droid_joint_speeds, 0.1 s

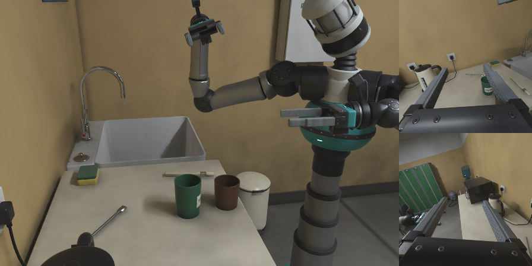R joints 37 58 41 117 -76 87 21, 335 -301 511, 79 61 -7, 56 -76 -34, 80. L joints 67 58 -63 142 34 -29 -134, 379 -33 345, 53 -84 -7, -85 -53 -9, 80. Torso joints 314. Camera 1112 205 598, -77 -52 -37, -56 83 1

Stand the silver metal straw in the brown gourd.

[-0.08, -0.09, 0.11, 0.07, -0.02, 0.06, -0.01, 0.00, -0.13, 0.02, 0.01, 0.03, -0.13, 0.03, 0.02, 0.00, -0.089]
